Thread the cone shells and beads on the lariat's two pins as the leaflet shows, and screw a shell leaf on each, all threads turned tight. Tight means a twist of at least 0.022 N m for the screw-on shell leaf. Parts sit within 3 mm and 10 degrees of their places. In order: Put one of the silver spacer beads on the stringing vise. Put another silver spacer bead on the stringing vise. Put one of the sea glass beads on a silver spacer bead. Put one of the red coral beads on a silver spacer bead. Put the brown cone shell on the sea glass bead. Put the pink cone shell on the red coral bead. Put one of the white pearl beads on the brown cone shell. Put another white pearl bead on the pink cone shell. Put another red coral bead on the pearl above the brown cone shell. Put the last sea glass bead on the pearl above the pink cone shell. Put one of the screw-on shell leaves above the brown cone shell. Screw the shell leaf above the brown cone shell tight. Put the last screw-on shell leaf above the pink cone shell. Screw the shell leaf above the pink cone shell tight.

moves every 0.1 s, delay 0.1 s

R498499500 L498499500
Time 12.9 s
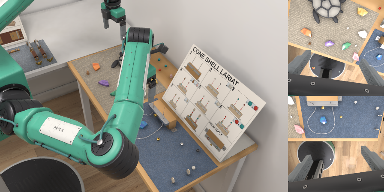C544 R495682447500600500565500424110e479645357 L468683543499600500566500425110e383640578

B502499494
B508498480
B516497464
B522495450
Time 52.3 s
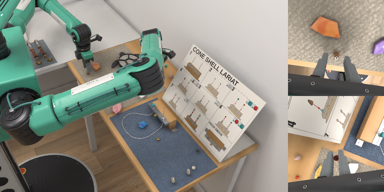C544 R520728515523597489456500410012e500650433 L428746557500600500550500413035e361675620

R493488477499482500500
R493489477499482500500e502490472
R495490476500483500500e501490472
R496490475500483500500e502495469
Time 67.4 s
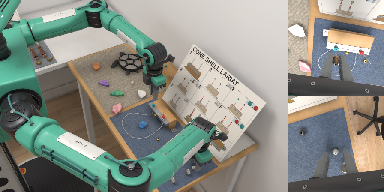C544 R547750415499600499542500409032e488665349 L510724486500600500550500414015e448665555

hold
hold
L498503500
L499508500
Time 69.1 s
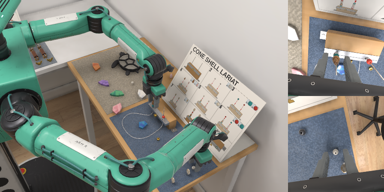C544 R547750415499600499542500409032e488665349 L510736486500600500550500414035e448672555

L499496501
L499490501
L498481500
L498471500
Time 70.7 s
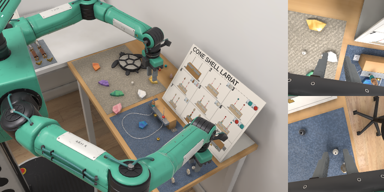C544 R547750415499600499542500409032e488665349 L511730525500600500550500413035e435669579

L528513538
L529514536
L529516533
L528516529
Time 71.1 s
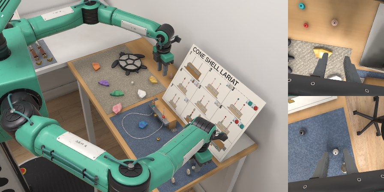C544 R547750415499600499542500409032e488665349 L524737541499600500550500414035e437674577

L524517524
L518516517
L511514510
L505510504
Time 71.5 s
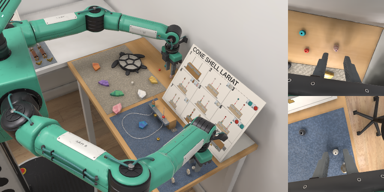C544 R547750415499600499542500409032e488665349 L534745551499600500550500413035e442679569

L502505501
hold
L498500500
hold
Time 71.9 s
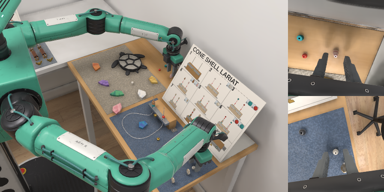C544 R547750415499600500542500409032e488665349 L535747551500600500550500413035e443681566

hold
L499500501
L499502501500499500500
L498503501
L498504501
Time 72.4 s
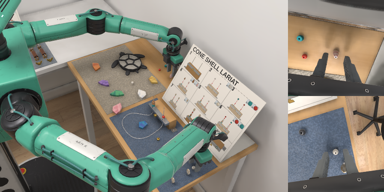C544 R547750415499600500542500409032e488665349 L535748551500600500551500414035e443681566

L498504500
L498504500
L498504500
L498504500
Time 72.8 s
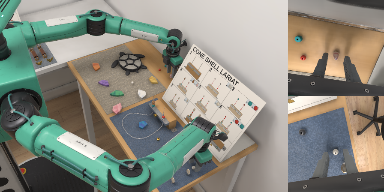C544 R547750415499600499542500409032e488665349 L535750552500600500551500414035e443682566

L499504500
L499503501
L498504501
L498504500
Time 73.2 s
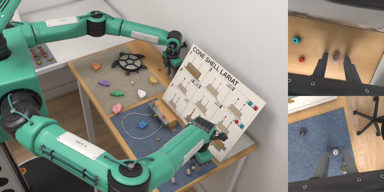C544 R547750415499600499542500409032e488665349 L535752552500600500551500414035e444684566

L499504500
L499504500
L498504500
L498505500
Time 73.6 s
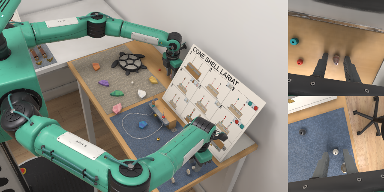C544 R547750415499600500542500409032e488665349 L535754552500600500551500414035e444685565

L498499500
hold
hold
hold
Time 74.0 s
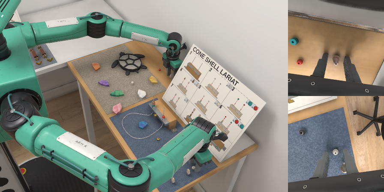C544 R547750415499600499542500409032e488665349 L535754552500600500551500414035e444685565

hold
hold
L498499500500500500465
hold
hold
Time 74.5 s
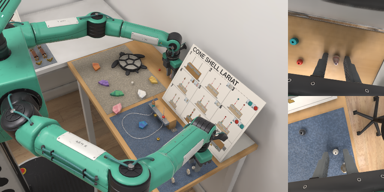C544 R547750415499600500542500409032e488665349 L535754552500600500551500414034e444685565

hold
L499498500
L498493500
L497485499
